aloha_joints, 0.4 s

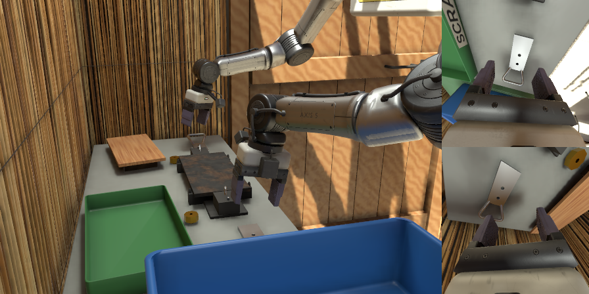R joints 1 47 -11 90 42 -69 59, 438 -492 922, 25 -5 -97, 74 65 16, 72. L joints 38 33 -79 102 34 -78 -20, 420 122 913, 18 0 -98, -98 1 -18, 71. Torso joints 552. Base. Camera 657 845 1265, -21 -93 -31, -97 23 -2
[0.667, 0.567, -1.371, 1.781, 0.596, -1.358, -0.354, 0.75, 0.013, 0.826, -0.196, 1.574, 0.732, -1.199, 1.025, 0.77, 0.552, 0.000, 0.000, 0.000]

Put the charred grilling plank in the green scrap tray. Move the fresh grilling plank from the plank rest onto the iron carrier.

[0.595, 0.438, -1.458, 1.871, 0.164, -1.444, -0.132, 0.75, -0.002, 0.906, -0.321, 1.615, 0.683, -0.879, 0.546, 0.81, 0.552, 0.000, 0.000, 0.000]
